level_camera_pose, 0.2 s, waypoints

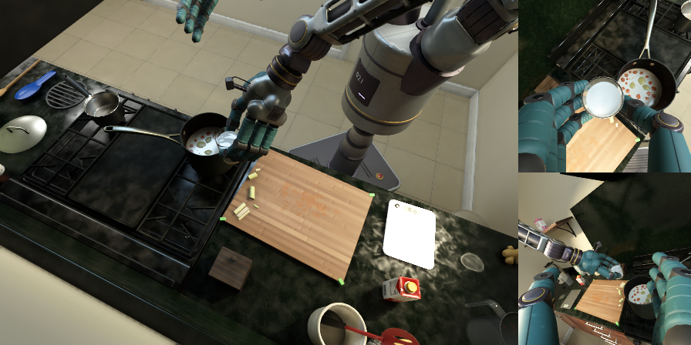R -93 450 783, 5 12 -99, -90 44 0, 202, tips 0 -119 232, 37 116 235, 0 116 235, -37 116 235. L -61 664 477, -53 82 -22, -25 10 96, 68, tips 0 46 231, 37 -44 234, 0 -51 234, -37 -37 234. Camera 1858, 2 87 49, 100 -2 0
R477613446505512401410544500202t500500500i500500500m500500500r500500500 L485666369447582478475510596068t500500500i500500500m500500500r500500500

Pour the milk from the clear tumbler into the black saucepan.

R477613446505512401410543500202 L480666378449585485491512599054t500479494i500512498m500511498r500509497
